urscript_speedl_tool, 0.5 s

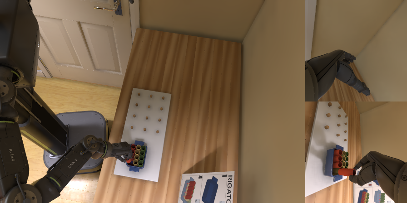R -81 1039 224, 34 85 -40, 82 -6 57, 8, tips 13 24 105, 13 51 106, 6 38 52, -9 36 47, -18 35 43. L -36 635 702, 79 34 -50, -46 -19 -87, 81, tips 13 10 103, 18 -89 104, 3 -89 105, -11 -90 102, -24 -88 86. Camera 1165, 2 91 42, 100 -2 0

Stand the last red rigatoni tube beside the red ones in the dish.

speedl(in_tool([0.009, 0.000, 0.028, -0.11, 0.00, -0.16]), a=5) # right
rq_move(255) # right
set_thumb([-0.002, -0.012, 0.004]) # right
set_index([-0.002, 0.011, 0.003]) # right
set_middle([0.000, -0.002, 0.003]) # right
set_ring([-0.001, 0.000, 0.002]) # right
set_little([-0.001, -0.002, 0.002]) # right
speedl(in_tool([0.000, 0.000, 0.000, 0.00, 0.00, 0.00]), a=5) # left
rq_move(0) # left
set_thumb([0.000, 0.000, 0.000]) # left
set_index([0.000, 0.000, 0.000]) # left
set_middle([0.000, 0.000, 0.000]) # left
set_ring([0.000, 0.000, 0.000]) # left
set_little([0.000, 0.000, 0.000]) # left
